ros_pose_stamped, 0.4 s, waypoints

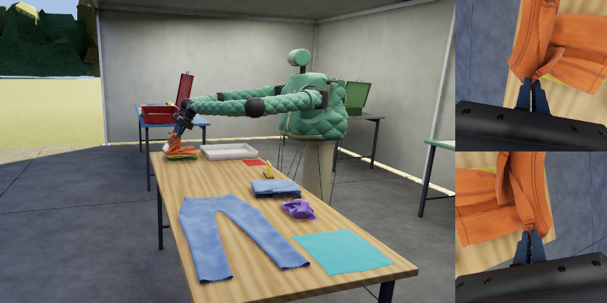R 945 -180 176, 43 14 -89, 90 -1 44, 4. L 945 -33 177, 43 -14 -89, -90 1 -44, 5. Base. Camera 1306 2126 644, -30 -92 -25, -95 30 3
right_pose: {position: {x: 0.9445, y: -0.1800, z: 0.1762}, orientation: {x: 0.679, y: 0.696, z: 0.206, w: 0.110}}
right_gripper: {position: 0.0040}
left_pose: {position: {x: 0.9451, y: -0.0331, z: 0.1773}, orientation: {x: -0.673, y: 0.701, z: -0.208, w: 0.110}}
left_gripper: {position: 0.0050}
base: {forward: 0.0000, left: 0.0000, turn_left: 0.000}

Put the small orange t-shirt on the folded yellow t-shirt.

right_pose: {position: {x: 0.9176, y: -0.1791, z: 0.1500}, orientation: {x: 0.676, y: 0.695, z: 0.215, w: 0.120}}
right_gripper: {position: 0.0000}
left_pose: {position: {x: 0.9187, y: -0.0325, z: 0.1513}, orientation: {x: -0.671, y: 0.699, z: -0.216, w: 0.118}}
left_gripper: {position: 0.0070}
